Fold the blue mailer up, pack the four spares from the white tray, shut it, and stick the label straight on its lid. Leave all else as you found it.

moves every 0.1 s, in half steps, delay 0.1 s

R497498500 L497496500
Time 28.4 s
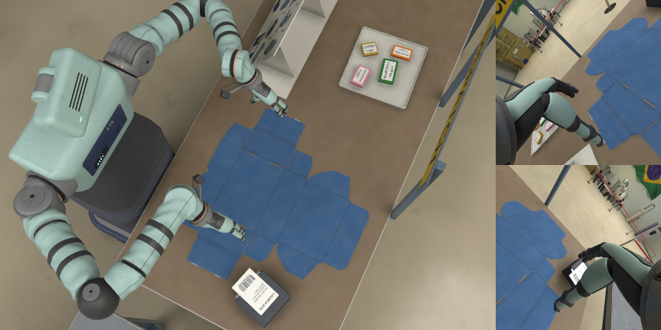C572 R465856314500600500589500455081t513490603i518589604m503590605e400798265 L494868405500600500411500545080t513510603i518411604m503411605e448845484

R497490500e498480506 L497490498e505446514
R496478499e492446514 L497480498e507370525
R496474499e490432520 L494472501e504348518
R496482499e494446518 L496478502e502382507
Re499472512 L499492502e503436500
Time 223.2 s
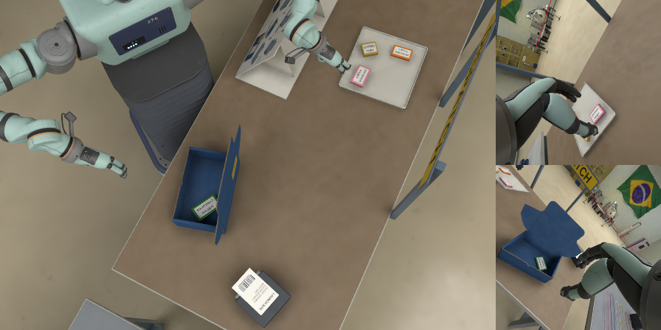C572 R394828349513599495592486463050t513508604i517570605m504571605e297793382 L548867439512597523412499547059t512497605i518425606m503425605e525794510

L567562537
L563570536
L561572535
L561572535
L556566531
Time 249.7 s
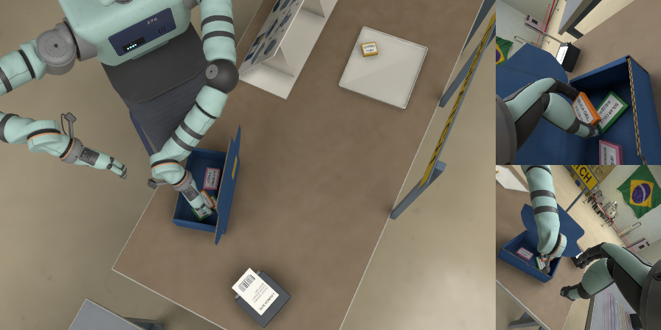C572 R393829348513599495592486463050t513508604i517570605m504571605e297793382 L444885342522597514444500583067t513500605i517419607m504421605e467813408

L514420565506484499500t500504500i500498500m500496500
L517436582506478499500t500501500i500499499m500498500
L520446591507476498500
L520448594507474498500i500497499m500501500
L519448593507474498500i500498500m500501500
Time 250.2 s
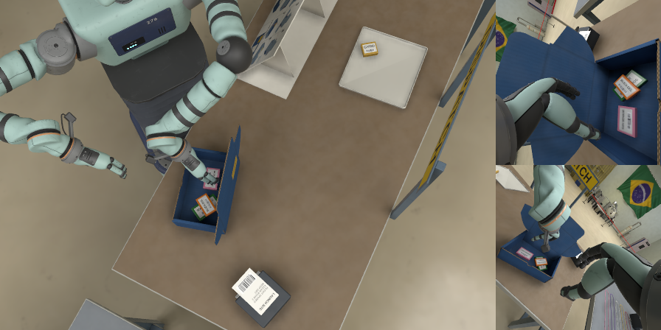C572 R393829348513599495592486463050t513508604i517570605m504571605e297793382 L448868363519596521429498570073t513503605i517418606m504418605e476792413

L520448594507474498500t500495500i500502500m500502500
L520448594507474498500t500498500m500502500
L520448594508474496500i500501500
L520448594510474497500
L523450594508474499500
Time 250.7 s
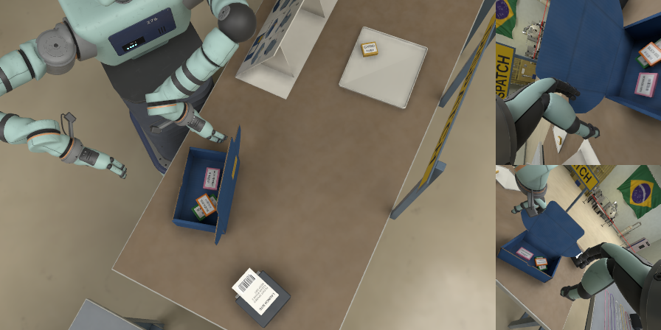C572 R393829348513599495592486463050t513508604i517570605m504571605e297793382 L454854388515594530415497552069t513501605i517418606m504420605e479771423

L536456590507476498500t500496500i500503500m500502500e498426558
L552464585507476498500t500498500i500502500e504434562
L568474577507478498500i500503499e534460559
L583484566506482499500t500499500i500499500m500501500e559484555
L594492558506482499500t499501500e568494557
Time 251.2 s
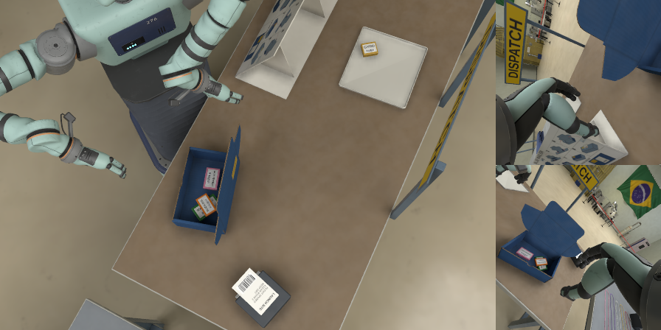C572 R393829348513599495592486463050t513508604i517570605m504571605e297793382 L469846410510593536406497534064t513498605i517421605m504422605e487757440

L596494555504482498500i500501500e565502560
L596494555504484498500e563506566
L593494556504484498500e564512569
L592494557505484496500e567524574
L595496557505484496500e564530579
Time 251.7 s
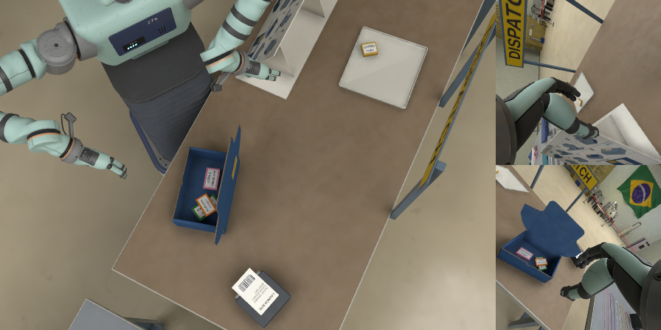C572 R393829348513599495592486463050t513508604i517570605m504571605e297793383 L495844424505591540402497519064t512499605i517422605m504422605e506760460

L595496557504484498500e555530584
L595494557504486498500e548536587
L595496557505486496500e551554589
L595496557504484495500e546566590
L595494557502484497500e532566585
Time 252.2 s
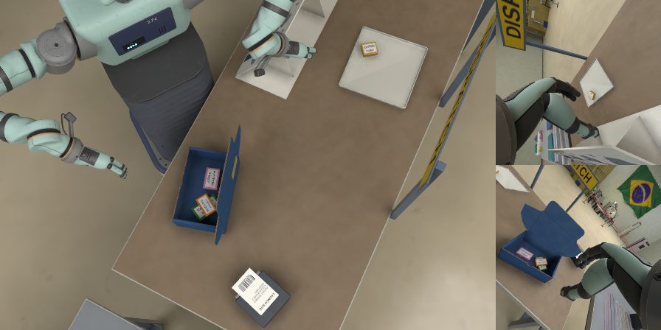C572 R393829348513599495592486463050t513508604i517570605m504571605e297793383 L520843439500590543400497505064t512499605i517422605m504422605e521773486

L595494557504484498500e522564578
L593494556505484496500e515560568
L593496556505484496500e508552558
L595500557505486496500
L592508557504486498500
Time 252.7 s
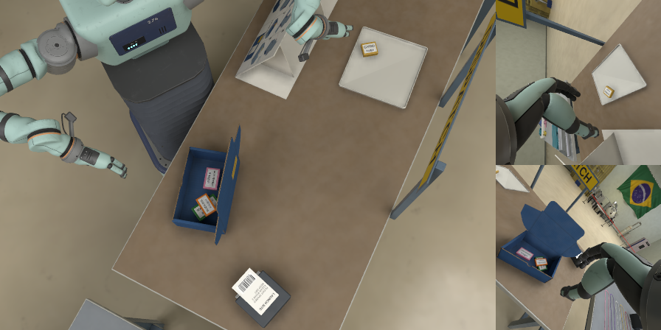C572 R394828348513599495592486463050t513508604i517570605m504571605e297793382 L546842453494589546400498491064t512499605i517422605m504422605e524788505

L580532553502488497500
L566558548502494497500
L555576543
L548586540
L544590537
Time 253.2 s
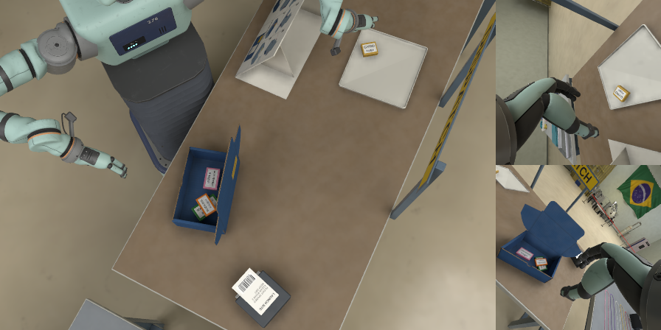C572 R394829349513599495592486463050t513508604i517570605m504571605e297793382 L564859465492588547401499485064t512499605i517422605m504422605e524793509

L543590536
L542590538e515518476
L543590536e517526473
L543592536
L540590537498500499500
